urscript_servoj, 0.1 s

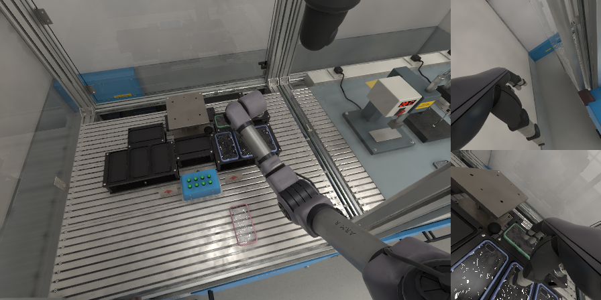R joints 35 16 68 6 -68 13, 655 -440 911, 0 0 -100, 95 -31 1, 82, tips 15 -2 125, 25 95 126, 5 95 126, -15 95 122, -38 94 107. L joints 46 64 95 68 -100 -4, 500 575 1250, 3 4 -100, -99 16 -3, 96, tips 15 12 123, 26 -105 124, 5 -106 125, -16 -106 122, -40 -102 103. Torso joints 479. Base. Camera 216 -45 1581, 44 -35 -83, -62 -78 0
servoj([0.6151, 0.2847, 1.1931, 0.0976, -1.1842, 0.2223]) # right
rq_move(38) # right
set_thumb([0.015, -0.002, 0.125]) # right
set_index([0.025, 0.095, 0.126]) # right
set_middle([0.005, 0.095, 0.126]) # right
set_ring([-0.015, 0.095, 0.122]) # right
set_little([-0.038, 0.094, 0.107]) # right
servoj([0.8089, 1.1165, 1.6554, 1.1940, -1.7405, -0.0697]) # left
rq_move(0) # left
set_thumb([0.015, 0.012, 0.123]) # left
set_index([0.026, -0.105, 0.124]) # left
set_middle([0.005, -0.106, 0.125]) # left
set_ring([-0.016, -0.106, 0.122]) # left
set_little([-0.040, -0.102, 0.103]) # left
set_torso([0.479])
set_base([0.000, 0.000, 0.0000])

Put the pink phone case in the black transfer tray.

servoj([0.4699, 0.3186, 1.4452, 0.2376, -1.2804, 0.1021]) # right
set_thumb([0.016, -0.002, 0.125]) # right
servoj([0.8091, 1.1156, 1.6558, 1.1923, -1.7411, -0.0699]) # left
set_base([0.000, 0.000, -0.0001])
